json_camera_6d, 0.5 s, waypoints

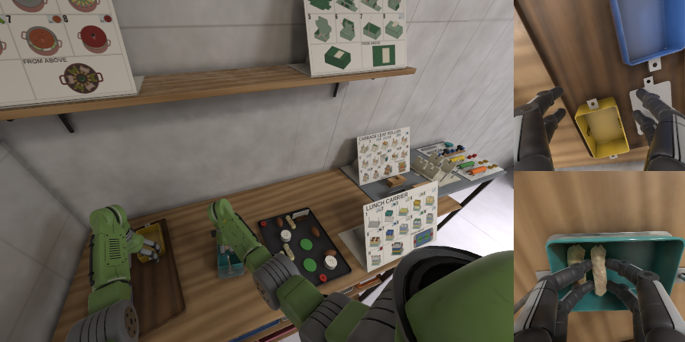R -130 338 851, 0 76 64, 18 63 -75, 15, tips 18 -16 145, 18 16 146, -18 16 146, -18 -15 146. L -452 341 744, 0 76 64, -98 11 -13, 106, tips 18 62 147, 18 -61 147, -18 -61 147, -18 61 147. Base. Camera 1692, 0 -76 -65
{"right": {"position": [-0.130, 0.338, 0.851], "rotation": [0.983, -0.119, 0.137, 0.181, 0.634, -0.752], "gripper": 0.015, "thumb": [0.018, -0.016, 0.145], "index": [0.018, 0.016, 0.146], "middle": [-0.018, 0.016, 0.146], "ring": [-0.018, -0.015, 0.146]}, "left": {"position": [-0.452, 0.341, 0.744], "rotation": [0.174, 0.635, -0.753, -0.985, 0.112, -0.133], "gripper": 0.106, "thumb": [0.018, 0.062, 0.147], "index": [0.018, -0.061, 0.147], "middle": [-0.018, -0.061, 0.147], "ring": [-0.018, 0.061, 0.147]}, "base": [0.000, 0.000, 0.000]}

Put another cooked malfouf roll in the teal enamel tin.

{"right": {"position": [-0.129, 0.345, 0.841], "rotation": [0.983, -0.117, 0.138, 0.181, 0.637, -0.749], "gripper": 0.001, "thumb": [0.018, -0.013, 0.144], "index": [0.018, 0.011, 0.144], "middle": [-0.018, 0.011, 0.145], "ring": [-0.018, -0.010, 0.144]}, "left": {"position": [-0.452, 0.341, 0.744], "rotation": [0.174, 0.635, -0.753, -0.985, 0.111, -0.133], "gripper": 0.106, "thumb": [0.018, 0.062, 0.147], "index": [0.018, -0.061, 0.147], "middle": [-0.018, -0.061, 0.147], "ring": [-0.018, 0.061, 0.147]}, "base": [0.000, 0.000, 0.000]}
